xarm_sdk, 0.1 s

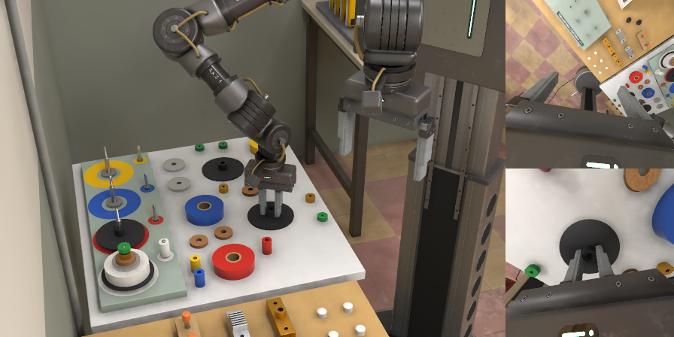R 303 -277 19, 0 0 -100, 35 -94 1, 24. L 603 142 468, 0 0 -100, 0 -100 0, 110. Base. Camera 1431 542 1041, -66 -51 -54, -60 80 -3
right.set_servo_cartesian([302.5, -276.9, 18.7, 179.7, -0.2, 20.6])
right.set_gripper_position(183)
left.set_servo_cartesian([603.0, 142.0, 467.6, 180.0, 0.0, 0.0])
left.set_gripper_position(850)
base.move(0.0, 0.0, 0.0)

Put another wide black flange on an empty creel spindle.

right.set_servo_cartesian([303.7, -279.2, 23.6, 179.7, -0.2, 20.6])
right.set_gripper_position(121)
left.set_servo_cartesian([603.1, 142.1, 467.6, 180.0, 0.0, 0.0])
base.move(-0.1, 0.0, 0.0)
